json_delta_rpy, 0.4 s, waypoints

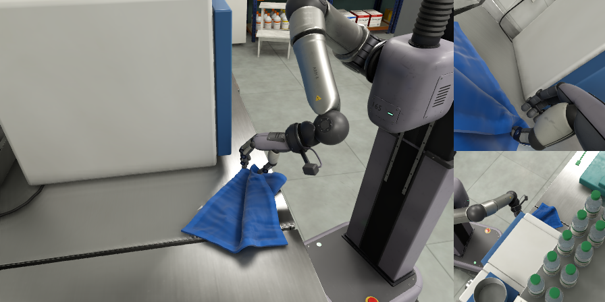R 507 -18 935, 23 -25 -94, 64 -69 34, 25, tips 12 20 104, 18 58 105, 3 58 105, -11 58 102. Camera 846 498 1437, -37 -71 -60, -88 47 0

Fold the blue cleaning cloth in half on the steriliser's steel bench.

{"arm": {"position": {"x": -2.5, "y": 11.1, "z": 22.0}, "rotation": {"roll": 1.0, "pitch": 1.1, "yaw": 3.0}, "thumb": {"thumb_x": 0.0, "thumb_y": 0.2, "thumb_z": 0.0}, "index": {"index_x": 0.0, "index_y": -0.3, "index_z": 0.1}, "middle": {"middle_x": 0.0, "middle_y": -0.5, "middle_z": 0.8}, "ring": {"ring_x": 0.1, "ring_y": -0.4, "ring_z": -0.1}}}
